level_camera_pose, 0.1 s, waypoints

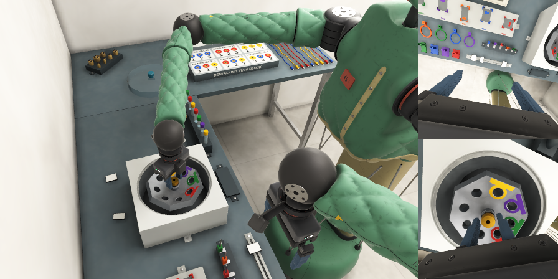R -101 819 595, 0 100 0, 62 0 79, 37. L 161 596 294, 0 100 0, -31 0 95, 110. Base. Camera 947, 1 73 69, 100 -2 0
R475705399500600500562500579037 L540649324500600500469500595110 B500500500

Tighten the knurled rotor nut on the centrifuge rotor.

R475705399500600500499500600037 L540649323500600500469500595110
